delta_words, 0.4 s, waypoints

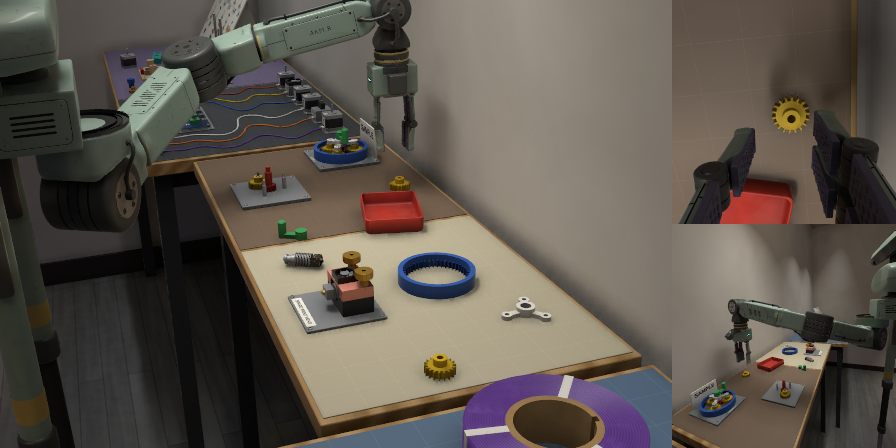R 90 495 1557, 2 100 1, 98 -2 20, 40. Base. Camera 592, -2 39 92, 100 4 0

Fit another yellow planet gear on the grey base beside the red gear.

R right 12 down 16 near 1 tipaway 0 B500500500
